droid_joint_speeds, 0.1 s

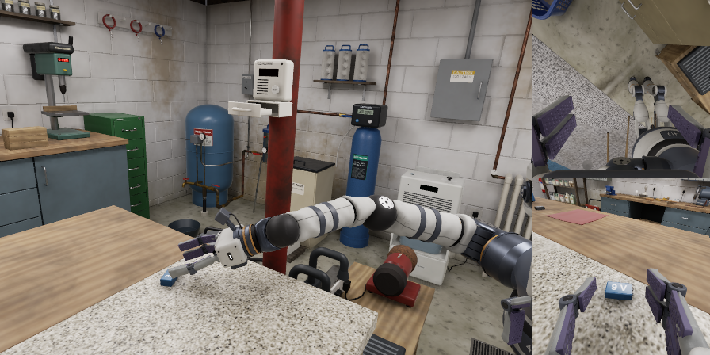R joints 137 10 59 39 -116 -42 -116, 800 -223 53, 89 -25 -39, -24 -97 7, 70. L joints 170 41 75 88 -47 -115 51, 365 220 125, -12 0 -99, 0 -100 0, 120. Torso joints 323. Camera 756 445 432, -19 -94 -27, -98 18 4

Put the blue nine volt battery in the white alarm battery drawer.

[-0.19, -0.12, 0.00, -0.35, 0.07, 0.19, -0.16, 0.44, 0.00, 0.01, 0.00, 0.01, 0.00, 0.00, 0.00, 0.00, 0.000]
